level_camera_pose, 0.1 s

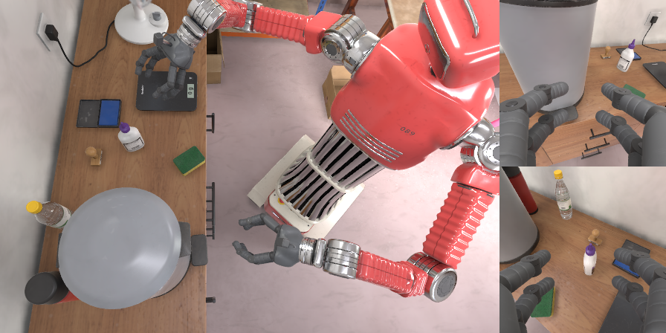R -183 760 500, -61 63 -48, -60 2 80, 71, tips 18 -43 147, 18 43 147, -18 43 147, -18 -43 147. L 70 788 98, -86 44 25, 24 -7 97, 36, tips 18 28 147, 18 -24 147, -18 -24 147, -18 24 147. Camera 1065, 10 94 33, 99 -11 0
R454690375439563452440502580071t500500500i500500500m500500500r500500500 L518697275414544525524493597036t500500500i500500500m500500500r500500500

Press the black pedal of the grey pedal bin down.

R447701373440570460445501584072t500500501 L510708273414548514514495599027t500497500i500501500m500501500r500499500
